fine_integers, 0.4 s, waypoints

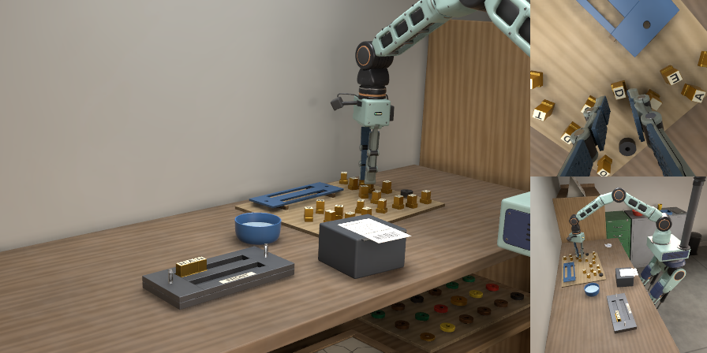R 645 -131 869, 0 0 -100, 88 -48 0, 28. Base. Camera -521 1166 1298, 74 -62 -25, -64 -77 2
64544,-13125,86938,26977,16066,17,2808,0,0,0

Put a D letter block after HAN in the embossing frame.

64881,-13088,85230,26938,16045,36,2808,-13,13,0
